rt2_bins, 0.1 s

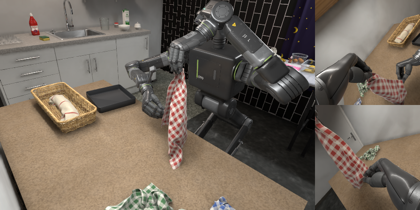R 473 49 133, -25 87 -43, 96 29 1, 0, tips 15 44 125, 21 54 126, 5 47 126, -12 47 121, -28 49 110. L 495 120 360, 16 -7 -98, -90 39 -18, 0, tips 17 -43 125, 21 -54 127, 4 -48 126, -13 -47 121, -28 -49 109. Base. Camera 1006 583 603, -59 -64 -50, -75 66 4

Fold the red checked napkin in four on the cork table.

0 128 120 131 121 126 128 255 128 127 128 128 128 128 128 128 128 128 128 128 128 128 128 127 128 127 129 128 128 255 128 128 128 128 128 128 128 128 128 128 128 128 128 128 128 128 128 128
